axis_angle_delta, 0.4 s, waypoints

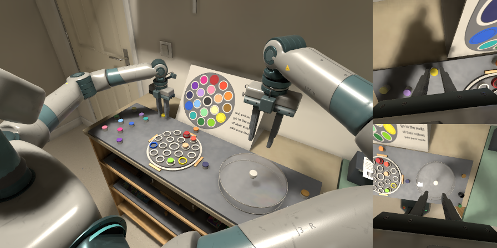R 560 -269 248, 0 0 -100, 0 -100 0, 44. L 715 268 37, 0 0 -100, 0 -100 0, 34. Base. Camera 54 -364 664, 64 47 -61, 58 -81 -1

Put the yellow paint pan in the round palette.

right position: 0.0 0.0 0.0
left position: 0.0 0.0 1.0; gripper: 0.0
base: 0.0 0.0 0.0
